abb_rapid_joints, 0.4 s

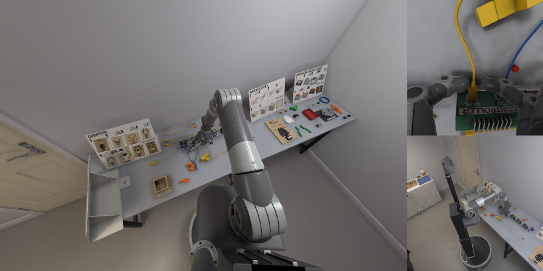R joints -12 72 4 84 1 29 -119, 607 185 38, -4 12 -99, -46 88 13, 19, tips 0 -22 158, 30 122 160, 0 20 160, -30 125 157. Torso joints 987. Base. Camera 11 159 1044, 56 2 -83, 4 -100 0
MoveAbsJ [-12.0,72.0,4.2,84.0,0.7,28.6,-118.7], vmax, fine, tool0;
g_MoveTo 18.6;
Set_thumb [0.0,-21.9,157.9];
Set_index [30.3,121.8,159.6];
Set_middle [0.0,20.0,160.0];
Set_ring [-30.3,125.0,156.7];
Set_torso [986.9];
Set_base [0.0,0.0,0.0];

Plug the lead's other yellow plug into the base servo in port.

MoveAbsJ [-11.1,67.5,4.6,88.5,0.2,28.6,-118.8], vmax, fine, tool0;
g_MoveTo 18.3;
Set_thumb [0.0,-21.8,158.3];
Set_index [30.3,125.8,155.6];
Set_middle [0.0,19.9,159.7];
Set_ring [-30.3,125.2,156.6];
